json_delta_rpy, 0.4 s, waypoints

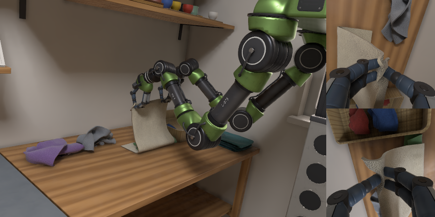R 685 -45 223, 31 0 -95, -95 5 -31, 1, tips 0 -8 142, 12 11 145, -12 11 145. L 679 145 210, 32 0 -95, 94 10 32, 1, tips 0 9 143, 12 -8 144, -12 -10 144. Base. Camera -286 1085 533, 63 -74 -23, -73 -67 13

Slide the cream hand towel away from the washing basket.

{"right": {"position": {"x": 2.3, "y": 0.0, "z": 0.1}, "rotation": {"roll": -0.1, "pitch": -0.4, "yaw": 0.0}, "grip": 0.00, "thumb": {"thumb_x": 0.0, "thumb_y": 12.5, "thumb_z": -6.4}, "index": {"index_x": 0.0, "index_y": -12.1, "index_z": -5.1}, "middle": {"middle_x": 0.0, "middle_y": -11.0, "middle_z": -4.8}}, "left": {"position": {"x": 2.1, "y": -0.4, "z": 0.9}, "rotation": {"roll": -0.2, "pitch": -0.4, "yaw": 0.0}, "grip": 0.00, "thumb": {"thumb_x": 0.0, "thumb_y": -13.5, "thumb_z": -6.4}, "index": {"index_x": 0.0, "index_y": 9.8, "index_z": -4.9}, "middle": {"middle_x": 0.0, "middle_y": 11.0, "middle_z": -4.3}}}
